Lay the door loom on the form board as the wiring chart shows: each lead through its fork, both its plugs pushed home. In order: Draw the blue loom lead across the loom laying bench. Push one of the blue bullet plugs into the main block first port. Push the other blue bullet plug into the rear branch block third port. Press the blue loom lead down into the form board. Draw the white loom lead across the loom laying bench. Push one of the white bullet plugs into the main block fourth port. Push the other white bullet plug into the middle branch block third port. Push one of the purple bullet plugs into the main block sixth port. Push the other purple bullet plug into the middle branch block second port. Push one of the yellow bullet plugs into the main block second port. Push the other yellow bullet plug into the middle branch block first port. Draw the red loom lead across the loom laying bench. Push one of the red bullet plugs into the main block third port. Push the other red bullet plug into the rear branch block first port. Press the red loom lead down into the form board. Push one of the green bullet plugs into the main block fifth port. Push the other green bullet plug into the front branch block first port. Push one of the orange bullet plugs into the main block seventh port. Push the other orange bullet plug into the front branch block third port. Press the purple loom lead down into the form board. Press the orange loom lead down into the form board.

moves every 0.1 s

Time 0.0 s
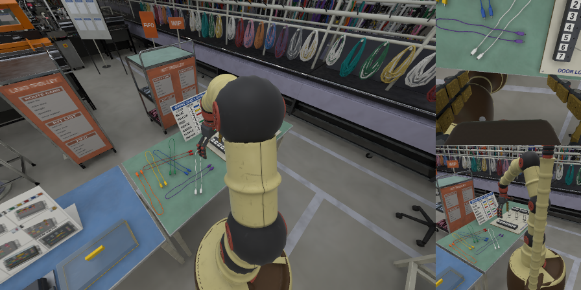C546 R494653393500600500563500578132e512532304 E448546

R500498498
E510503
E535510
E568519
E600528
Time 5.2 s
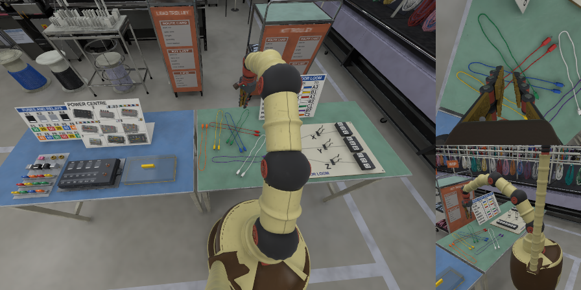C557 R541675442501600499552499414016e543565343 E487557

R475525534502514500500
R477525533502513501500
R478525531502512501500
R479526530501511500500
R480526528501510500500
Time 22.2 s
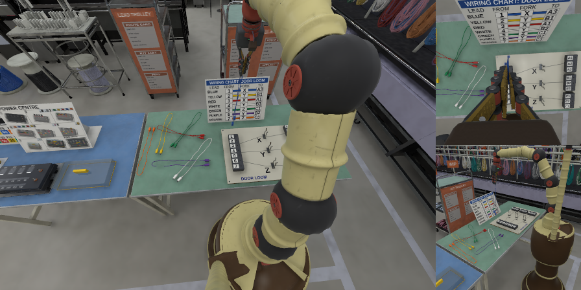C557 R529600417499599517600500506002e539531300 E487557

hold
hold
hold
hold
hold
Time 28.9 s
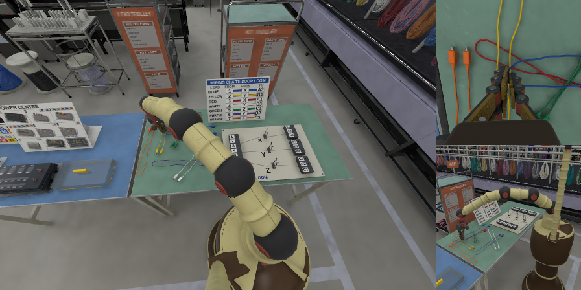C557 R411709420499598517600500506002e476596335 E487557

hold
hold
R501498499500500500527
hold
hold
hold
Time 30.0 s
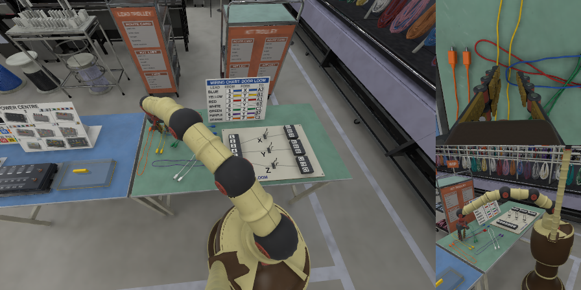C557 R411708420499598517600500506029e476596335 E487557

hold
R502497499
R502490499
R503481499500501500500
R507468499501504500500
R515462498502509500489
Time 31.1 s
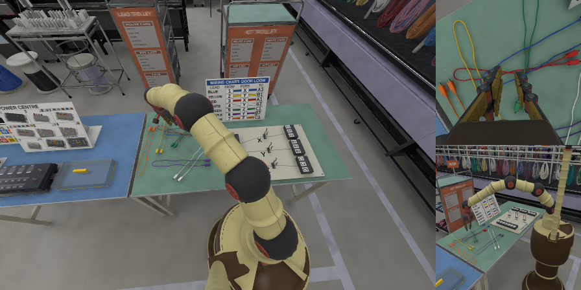C557 R434690419511596525590501456019e486576329 E487557

R565493499506539495500
R567497499505538494500
R566500499504537493500
R563504498503534493500
R560506499502532493500
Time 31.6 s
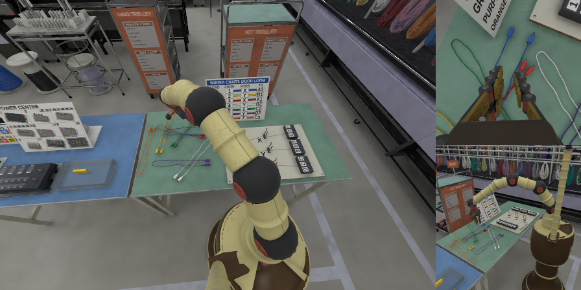C557 R466690419535592518545500411018e494573331 E487557

R556509498502529494500
R551511498501525494500
R539509498501518495500
R526506499500512497500
R512501498500506499500
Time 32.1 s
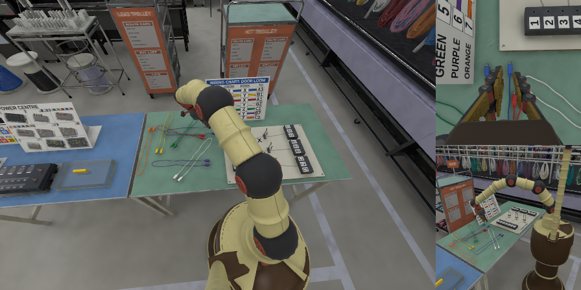C557 R488695418546589504508500400018e499577337 E487557

R505499498
hold
hold
hold
hold
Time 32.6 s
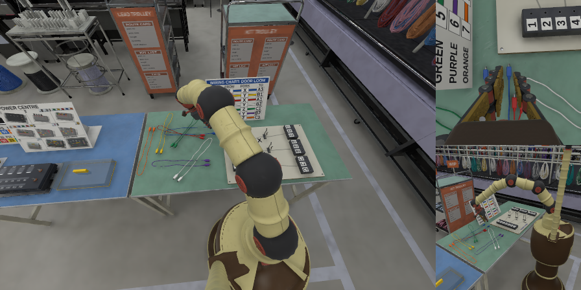C557 R489695418547588503506500400018e500577337 E487557

R502503500500501499500
R504508500500502497500
R506515499501502496500
R507519500501503495500
R507521499501503495500
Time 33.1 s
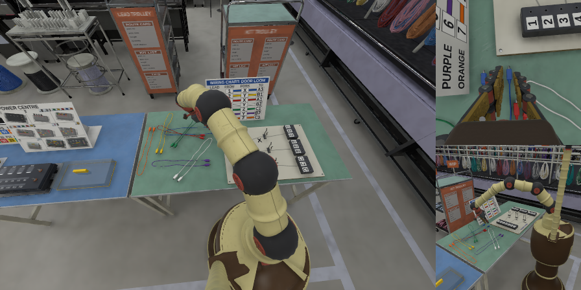C557 R491702418552585501502500400018e498583340 E487557

R507520499500503495500
R505514499500502496500
R504508499
R502503499501501499500
R502499499
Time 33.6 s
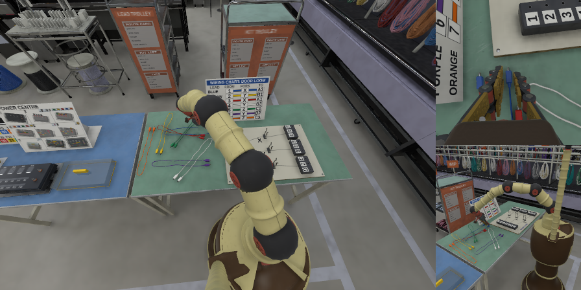C557 R493708418556583499499500400018e496590343 E487557

hold
hold
R502502499500497501500
R502505498499495501500
R502508498
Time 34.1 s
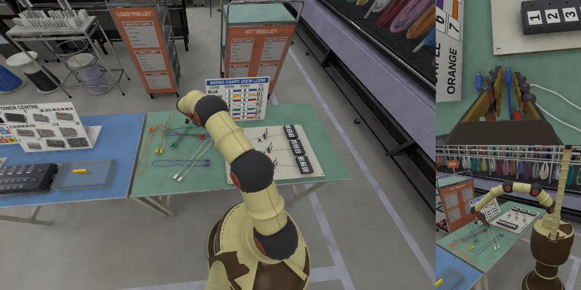C557 R493710418556583501503500400018e496590342 E487557

R501509499
R501509499
R501507499
R501503498
R502502498
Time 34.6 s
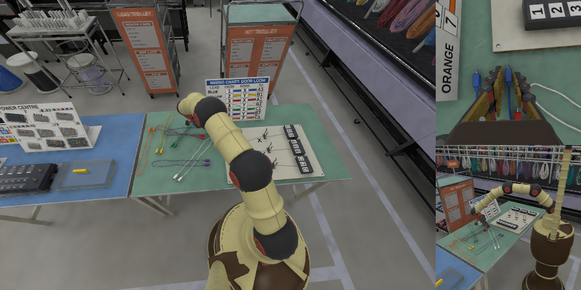C557 R493713418556583502503500400018e495592343 E487557

hold
hold
R501502498500500500482
R500502498
hold
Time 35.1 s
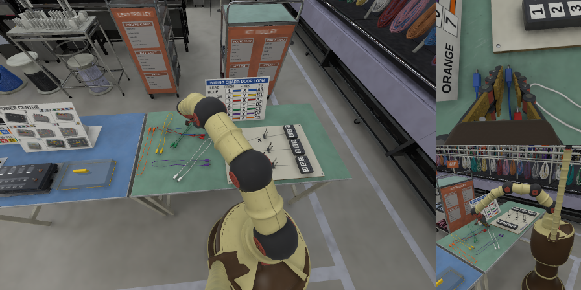C557 R492713418556583502503500400018e495592344 E487557

hold
hold
hold
hold
hold
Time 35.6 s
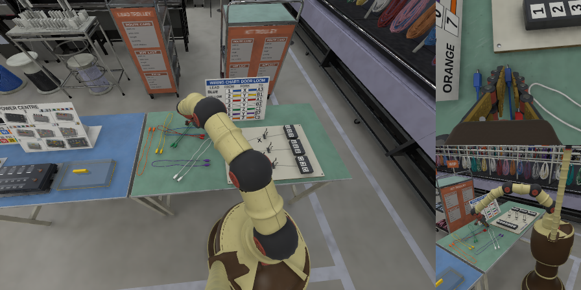C557 R492714418556583502503501400012e495592343 E487557

hold
R501493497
R501483497
R502465499499500501500
R503452498499500503500
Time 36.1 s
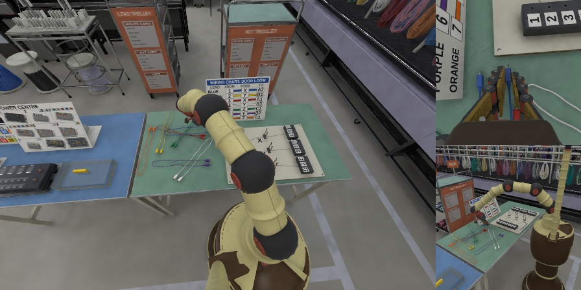C557 R493705417555583502504500400012e497588341 E487557

R508446498499501511500
R513448496499502520500
R518455496498503527500
R520462495498503532500
R520471495498503536500
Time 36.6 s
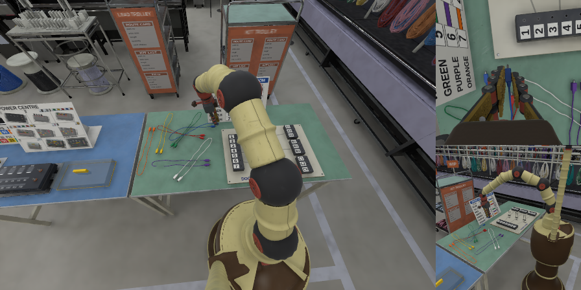C557 R499683416517598499501499400012e515563332 E487557

R519476495499503538500
R517481495499503539500
R517484495500503541500
R521488495500503540500
R528493494501503538500
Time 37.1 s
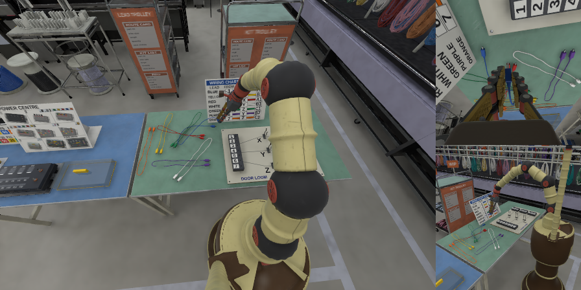C557 R507675413452588501496499400011e540554326 E487557

R539501491501503534500
R548509488502502529500
R552516486501502523500
R550521486501501519500
R542529487501501515500
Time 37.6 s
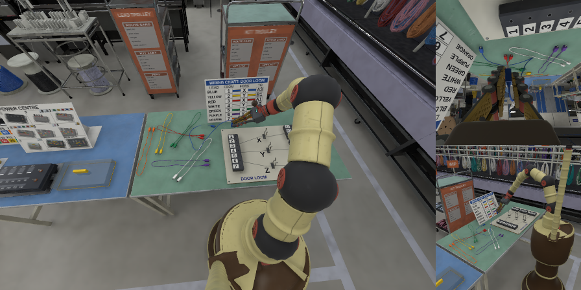C557 R530682407419559505493499400011e562565331 E487557

R533535489500501511500
R518536493
R505532497500500501500
R498522498
R498512498
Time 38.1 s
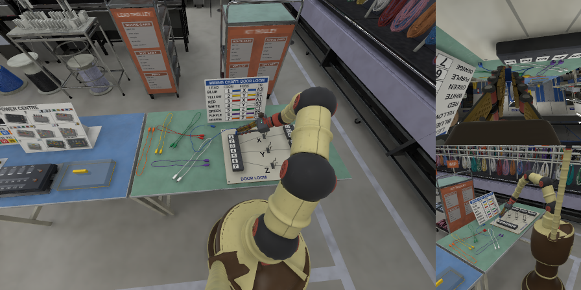C557 R536698404415553505493499400011e572580338 E487557

hold
R501500499
hold
hold
hold
hold
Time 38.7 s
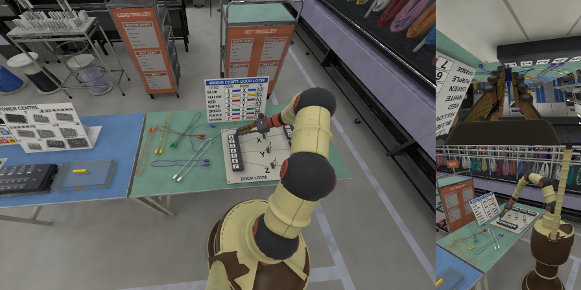C557 R537699405415553505493499400011e572581338 E487557

R498498498
R497498498
R497498498
hold
R499498499
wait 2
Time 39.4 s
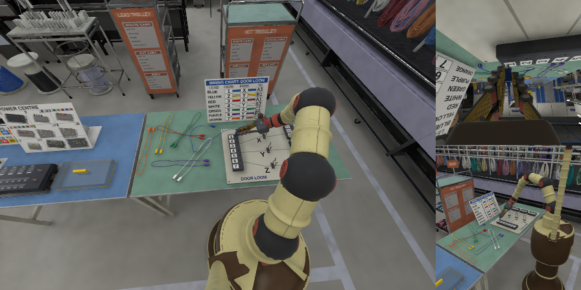C557 R536699404415553505493499400011e572580338 E487557

R501499498
R503500498
R501502498
R498504499
R497504499
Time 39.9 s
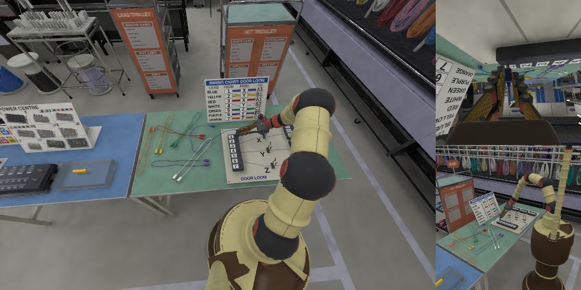C557 R536701404415553505493499400011e572581339 E487557

R498503499
hold
hold
hold
R499501499
